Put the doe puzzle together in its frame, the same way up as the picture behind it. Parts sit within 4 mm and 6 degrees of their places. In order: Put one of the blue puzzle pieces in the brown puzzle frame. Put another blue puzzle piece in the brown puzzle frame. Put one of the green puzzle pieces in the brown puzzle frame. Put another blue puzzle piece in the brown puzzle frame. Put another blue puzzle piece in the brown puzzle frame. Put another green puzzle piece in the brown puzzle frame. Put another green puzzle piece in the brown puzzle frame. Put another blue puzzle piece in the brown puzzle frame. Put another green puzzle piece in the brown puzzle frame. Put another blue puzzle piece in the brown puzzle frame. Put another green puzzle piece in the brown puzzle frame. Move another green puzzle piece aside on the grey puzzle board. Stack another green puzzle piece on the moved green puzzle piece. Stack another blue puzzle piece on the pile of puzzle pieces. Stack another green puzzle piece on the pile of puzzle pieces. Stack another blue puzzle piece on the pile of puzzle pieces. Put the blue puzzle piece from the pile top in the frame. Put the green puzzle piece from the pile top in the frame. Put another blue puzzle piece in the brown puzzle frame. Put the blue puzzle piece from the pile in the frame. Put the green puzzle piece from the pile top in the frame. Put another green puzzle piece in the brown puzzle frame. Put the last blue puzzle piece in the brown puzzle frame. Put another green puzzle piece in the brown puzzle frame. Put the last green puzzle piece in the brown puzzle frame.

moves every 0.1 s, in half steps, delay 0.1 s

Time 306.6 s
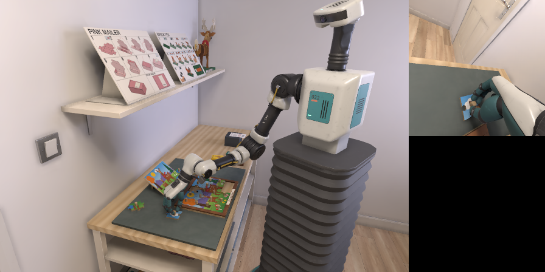C521 R473675483500600500414500449012t515533625i523559626m506561625r490540566l479539559e564622534

R502500499t500502499i500498499m500499499
Rt500506497i499497498m500497498r500500499
Rt501508497r500500497l500500497
hold
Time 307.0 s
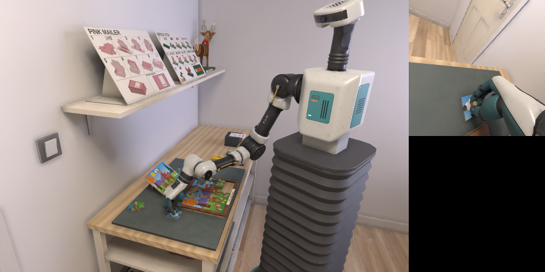C521 R473677483500600500414500449005t515536625i524555625m507557625r490540566l479539559e564622533

Rt501507498r500500497
R502494499r500500497l501501498
R503474501
R505454507500504500500
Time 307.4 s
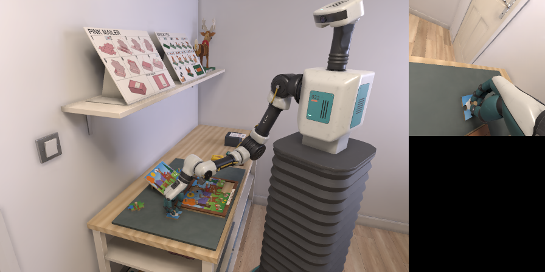C521 R473677483500600500414500449004t515537624i524556625m507557625r490540562l479540556e564622533

R512442527500520500500i500496499r500501498l500500498
R523448551502540499500
R532466569500564500500
R535484577500582500500
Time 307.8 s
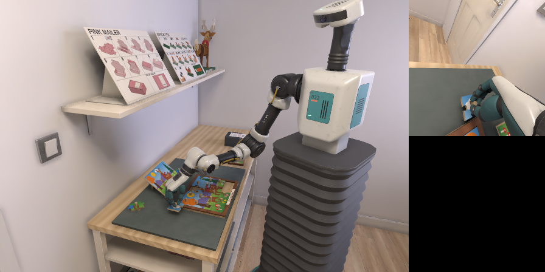C521 R475668488500600500408500460004t515537624i524555625m507557625r490541559l479540554e566621540

R536496578500590500500
R536496578500592500500
R536498578502592499500
R536498578502594499500
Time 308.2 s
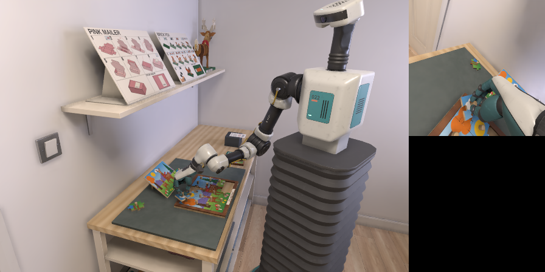C521 R482666504500600499401500517004t515537624i524555625m507557625r490541559l479540553e573622545

R534500579502594499500
R534500579502590499500
R532502575502578499500
R532508567502564499500
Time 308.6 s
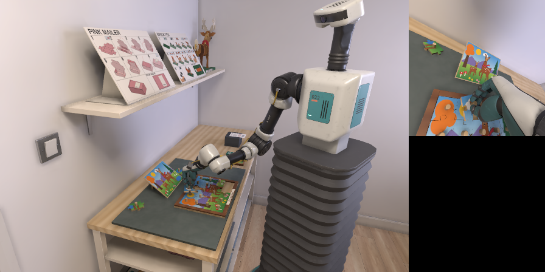C521 R489666519500600499430500572004t515537624i524555625m507557625r490541559l479540553e574622546

R521520545502538499500
R510530522502516499500
R504526505
R502516499
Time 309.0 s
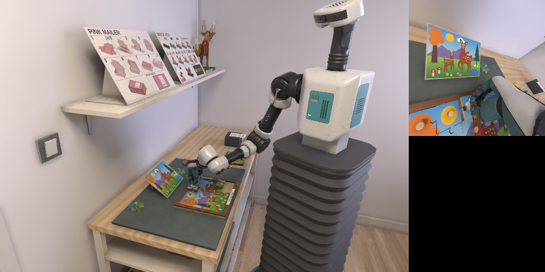C521 R493670529500600500454500589004t515537624i524555625m507557625r490541559l479540553e574620549

hold
hold
hold
hold
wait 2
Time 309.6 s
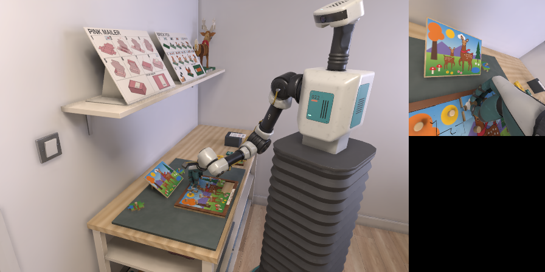C521 R493672530500600500455500589004t515537624i524555625m507557625r490541559l479540553e574621548

hold
R500498496502500499500
R502500495506498500500
R502502495
R500504496504498500500
R499502498
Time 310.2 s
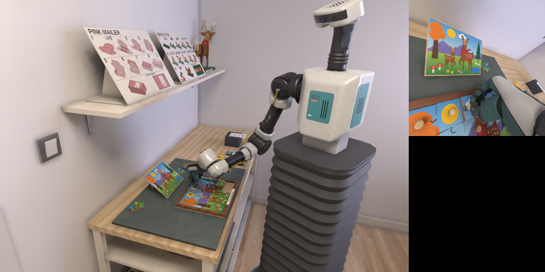C521 R493673529500600503454497589004t515537624i524555625m507557625r490541559l479540553e575621546

R499502498
R501500497
hold
R503498497
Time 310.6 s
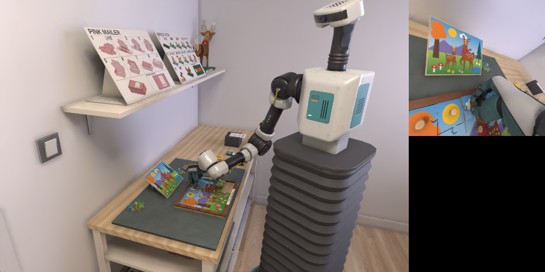C521 R493673529500600504453497588004t515537624i524555625m507557625r490541559l479540553e575622546

R504498499
R503498501
R498498501
hold
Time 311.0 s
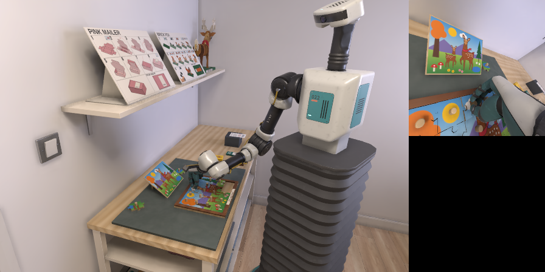C521 R493674529500600504453497588004t515537624i524555625m507557625r490541559l479540553e575622546

R499498496t502506499i498496499r500501500
R500496496
R502496495
R503498497
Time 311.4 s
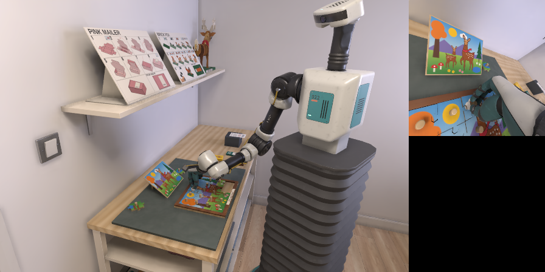C521 R493674529500600504453497588004t515537625i524555626m507557625r490541559l479540553e575622545

R502502499500498500500t501506498i500497499
R501504502t501505498l500500501
R500504500r500500501
R499502498
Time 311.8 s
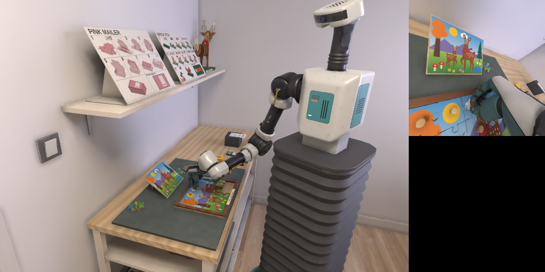C521 R493674529500600504453497588004t515537625i524555626m507557625r490542559l479540553e575622546

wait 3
Rt500502500i499499500m500499500
Rt500499500i500499500m500499500
Rt500498500i500502500m500502500
Rt500496500i500504500m500504500
Rt500492500i501512500m500509500r500500501l500500501
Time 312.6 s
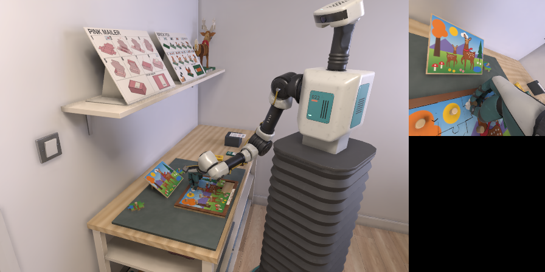C521 R493675529500600504453497588006t515535625i524556626m507557625r490542560l478540554e575622545

R502498499t500494500i500509500m500507500r500500502l500500502
Ri500505500m500504500
Rr500500502l500500502
R499486498r500500502
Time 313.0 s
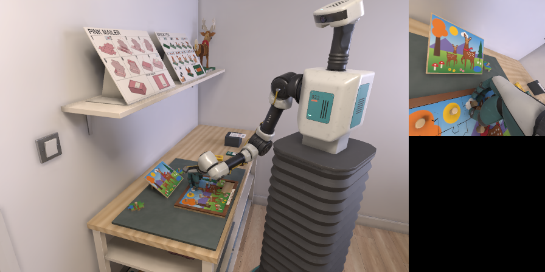C521 R493675529500600504453497588022t515529625i524566626m507565625r490542562l478540556e575622545

R499466498l500500502
R480454510r500500502
R450460532498498501500
R420468549496498500500r500499501
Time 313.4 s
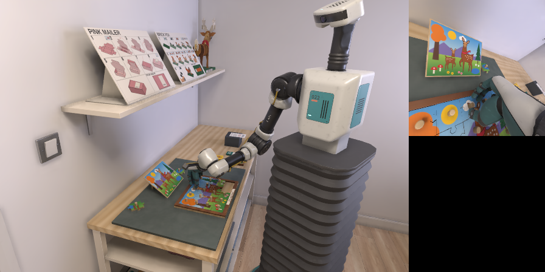C521 R492670530500600504453497588022t515528624i524565626m507565625r490542564l478540558e574621548

R410476557496498500500r500499501l501499501
R411480554496498500500
R422484548r500499501
R437486538498498501500
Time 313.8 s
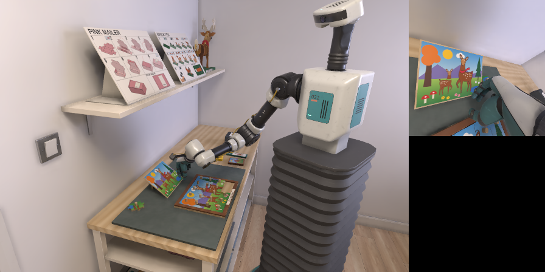C521 R476666540500600501451500587022t515528624i524565626m507565625r490541565l479539559e560612556

R456490525
R476494515
R491498505
R498498501
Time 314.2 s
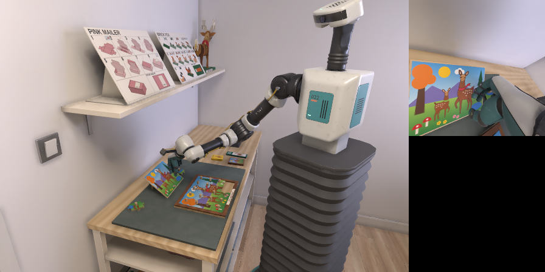C521 R466664546500600499451501587022t515528624i524565626m507565625r490540566l479539559e553608557

hold
hold
hold
B504503500
B512508500
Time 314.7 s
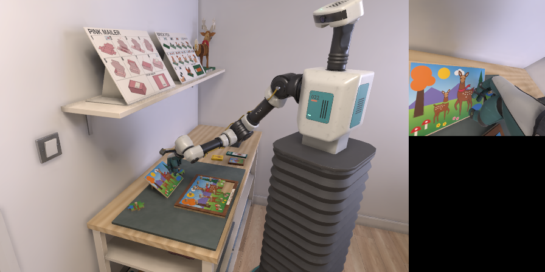C521 R465664547500600500451500587022t515528624i524565626m507565625r490540566l479539559e553608557

B522514500
B531518500
B539523501
B544527501
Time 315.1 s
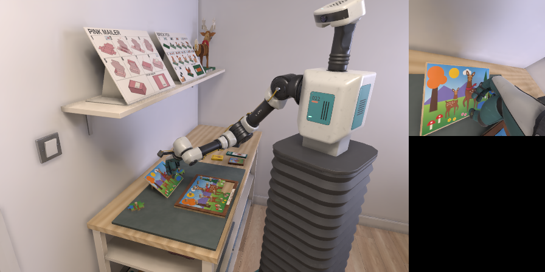C521 R464664541500600499451501587022t515528624i524565626m507565625r490540566l479539559e550609547

B548530501
B550531500
B550531500
B548529501
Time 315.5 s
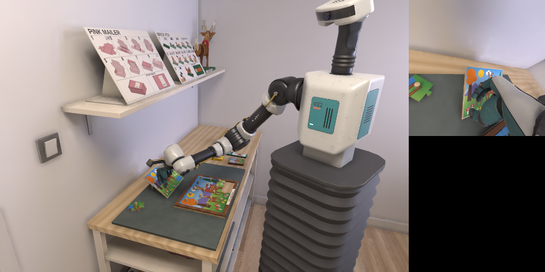C521 R455664516500600500451500587022t515528624i524565626m507565625r490540566l479539559e543609526

B546528501
B541525501
B534521500
B527516500
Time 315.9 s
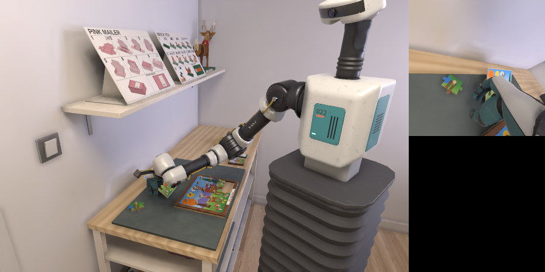C521 R448665494500600500450500587022t515528624i524565626m507565625r490540566l479539559e536608504

B518511500
hold
hold
hold
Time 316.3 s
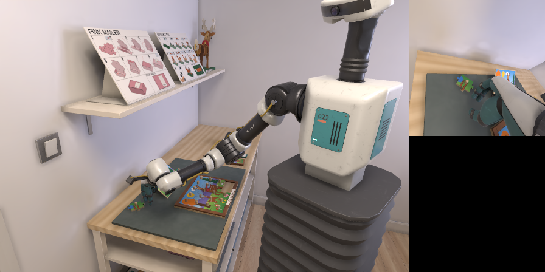C521 R445665484500600500450500587022t515528624i524565626m507565625r490540566l479539559e533608496

hold
hold
hold
hold
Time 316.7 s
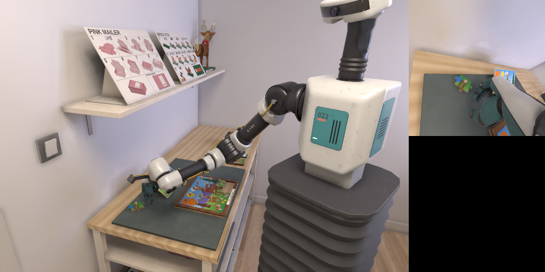C521 R445665486500600499450500587022t515528624i524565626m507565625r490540566l479539559e533608496

hold
hold
hold
hold
